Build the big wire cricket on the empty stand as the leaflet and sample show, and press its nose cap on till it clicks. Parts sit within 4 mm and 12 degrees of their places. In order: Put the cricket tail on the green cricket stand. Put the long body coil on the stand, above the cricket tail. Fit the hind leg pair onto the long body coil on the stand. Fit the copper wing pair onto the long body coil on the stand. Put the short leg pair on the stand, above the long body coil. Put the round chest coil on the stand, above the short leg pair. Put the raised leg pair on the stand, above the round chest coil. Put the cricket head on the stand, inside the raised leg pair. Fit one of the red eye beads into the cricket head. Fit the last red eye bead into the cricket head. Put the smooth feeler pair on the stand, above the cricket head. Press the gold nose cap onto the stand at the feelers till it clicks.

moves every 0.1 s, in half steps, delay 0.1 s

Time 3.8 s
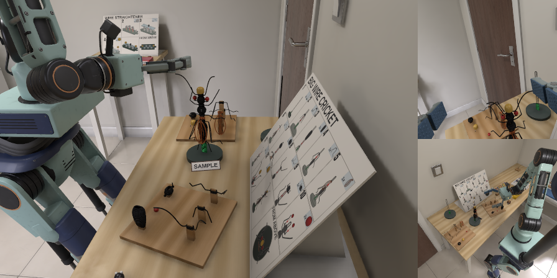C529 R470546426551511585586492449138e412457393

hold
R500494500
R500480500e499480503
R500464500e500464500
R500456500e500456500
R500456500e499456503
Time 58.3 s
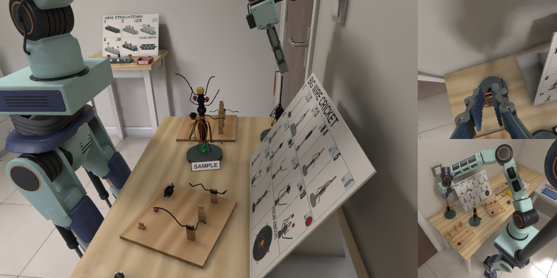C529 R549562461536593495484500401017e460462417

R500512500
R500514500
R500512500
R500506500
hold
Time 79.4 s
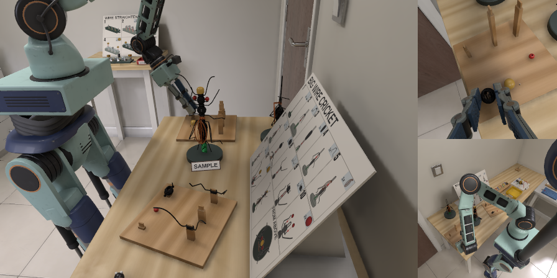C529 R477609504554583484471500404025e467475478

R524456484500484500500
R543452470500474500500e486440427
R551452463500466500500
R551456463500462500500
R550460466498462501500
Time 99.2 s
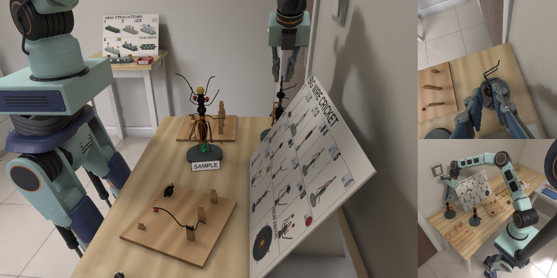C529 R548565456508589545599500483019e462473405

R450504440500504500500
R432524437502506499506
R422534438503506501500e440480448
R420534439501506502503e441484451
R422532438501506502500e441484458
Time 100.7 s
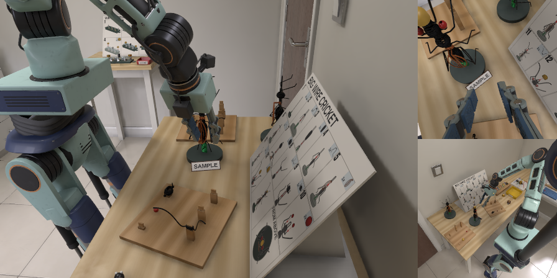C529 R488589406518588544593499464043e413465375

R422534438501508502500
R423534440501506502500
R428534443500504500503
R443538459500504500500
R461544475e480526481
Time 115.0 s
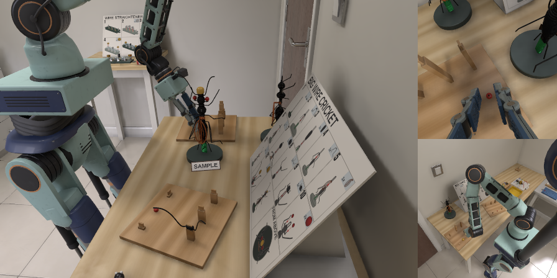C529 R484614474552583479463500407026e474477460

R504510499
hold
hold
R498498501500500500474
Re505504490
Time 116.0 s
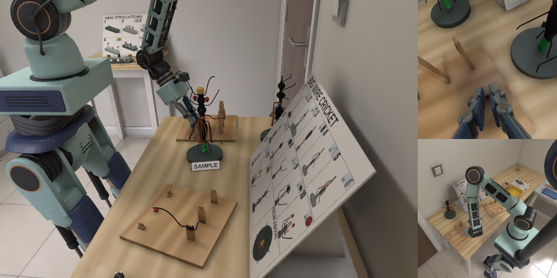C529 R485615474552583479463500407011e476479457

R500496500
R500492500e502498485
R500486500e501496477
R499484498e501494475
R500484500e499494477
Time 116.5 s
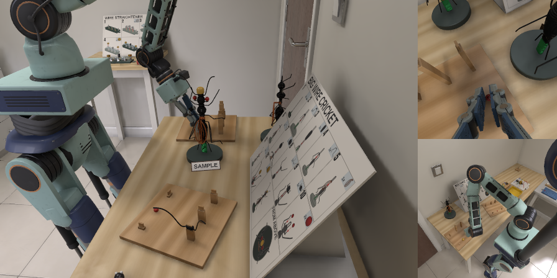C529 R485613473552583479463500407011e476478453

R502488499e500498479
Re501500489
R500498500
hold
hold
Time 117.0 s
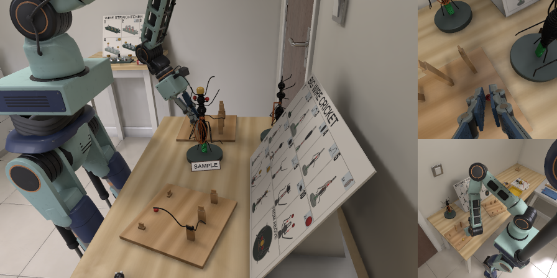C529 R485611473552583479463500407011e476478451

R502486499500502500500
R508468498500506500500
R518448490500518500500
R531434484500528500500
R540430481500534500500
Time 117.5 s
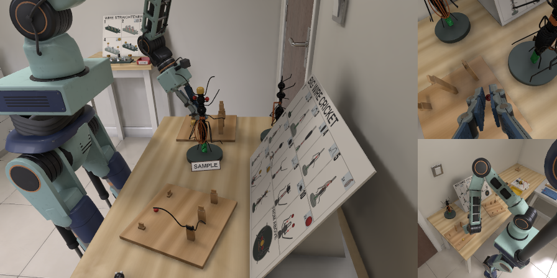C529 R489601472549583473452500412011e470467448

R542432481500536500500
R547440483500538500500
R552446484500538500500e482480483
R557456487500538500500
R561464487500538500500
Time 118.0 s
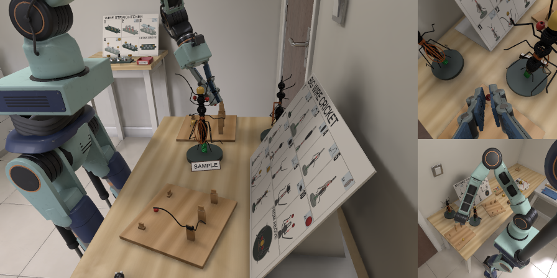C529 R502585467536583458425500434011e462458443

R562470489499538498500
R563470489499538498500
R565466486499538498500
R564460482500536500500
R559450480499536498500e515520495
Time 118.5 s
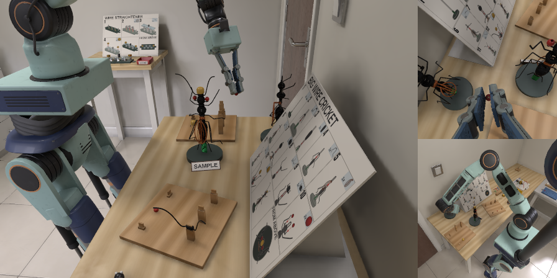C529 R519576464519584448406500465011e466463443

R557446476499536498500e516520497
R556458476497530499500
R555472481498522501500
R544488486499512498500
R529500491499504498500
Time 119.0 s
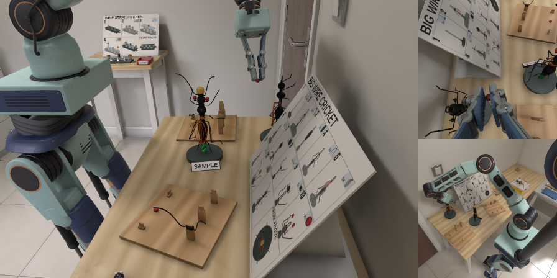C529 R533566458505583445401499489011e471469444

R513502496
hold
hold
hold
R511500501
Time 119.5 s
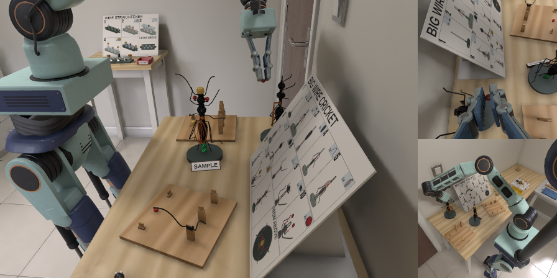C529 R535566458506583445401500489011e472470444

R523500501
R535500499
R541500498
R541502498
R539500498
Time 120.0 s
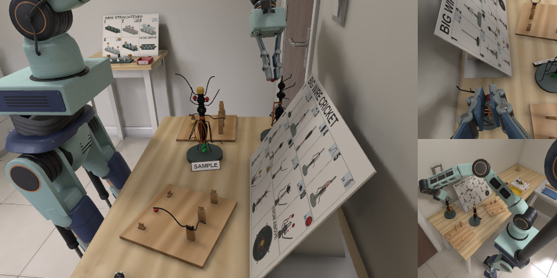C529 R544566458505583445401499490011e475476447

R531500499
R521500500
R511502501
R503506501
R500508500
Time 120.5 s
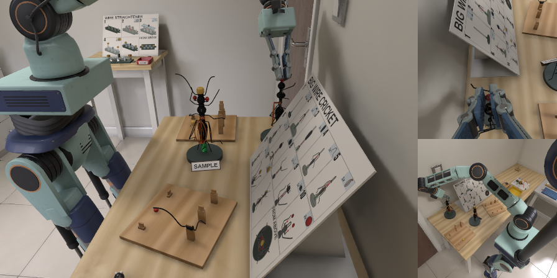C529 R549567457506583445401500489011e477480449

R500508500
R500508500
R500508500
R500506500
hold
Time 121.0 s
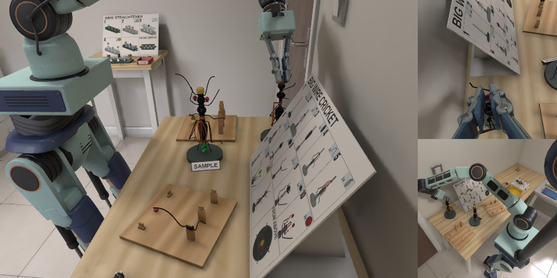C529 R549569457506583445401500489011e477481449

hold
hold
R500506500
R500512500500500500511
hold
hold
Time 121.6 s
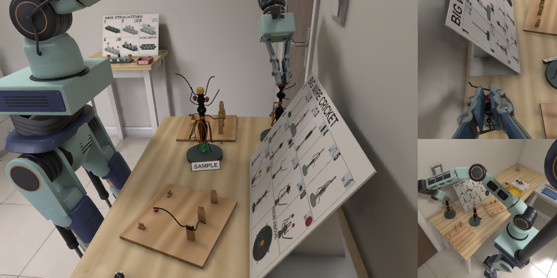C529 R549571457506583445401500489019e478481449

hold
hold
hold
R500488506
R498474513
R496464522
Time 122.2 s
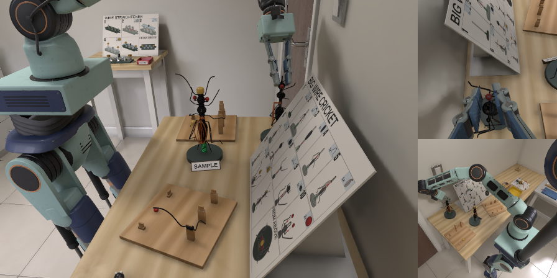C529 R549569458506583445401500489022e477480450

R494458523
R487458510500496500500
R476462491499492498500
R464480457497486499500
R455498428498480501500e459438429
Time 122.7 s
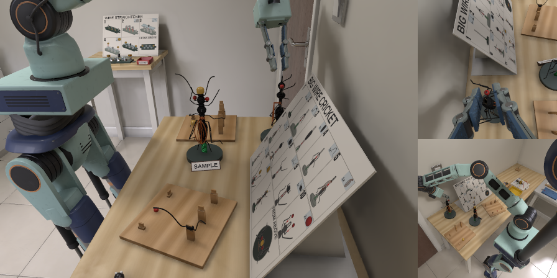C529 R545559460510583445401501485022e471470446

R456510413499476503500
R459514408499474503500
R459516408498472501500
R459514410498470501500
R459514408498470501500
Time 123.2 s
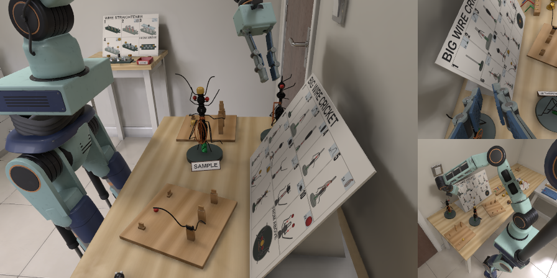C529 R533562436523582447408501461022e457455428

R459514410500468500500e434460449
R459516408499468498500e431462452
R459514410497468499500e433466460
R459514410498466501500
R459516408498464501500
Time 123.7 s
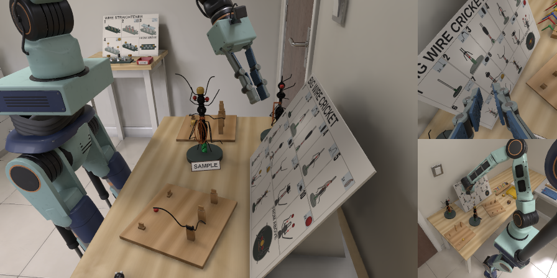C529 R522566412539580455424501435022e438445417

R453518410497464499500
R447524416497464499500
R438530427497466499500e438504435
R430536438499466498500
R423542453499464498500
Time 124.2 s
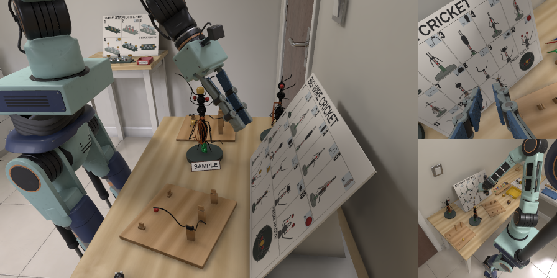C529 R508572390553579469450500413022e421444402

R418546467499464498500
R418550477499466498500
R415550482499468498503
R412552487499468496500
R413550489499468496500
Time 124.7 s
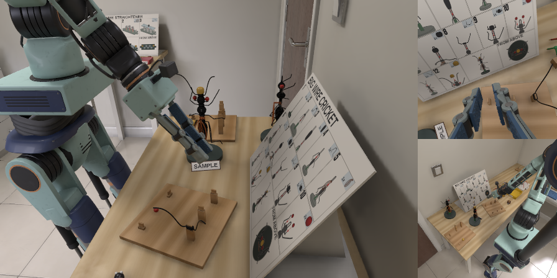C529 R485585382561578487480500402025e393458378

R413550489499470498500
R412552487500472500500
R415552491500474500500
R422550491500478500500
R443550493502482499500
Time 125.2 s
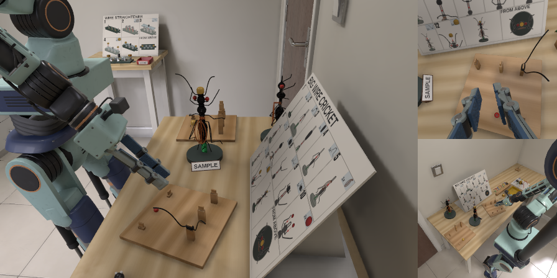C529 R463598380564577503506500400025e362477373

R469550495502486499500
R491540499
R503526501499498503500
R505512503
hold
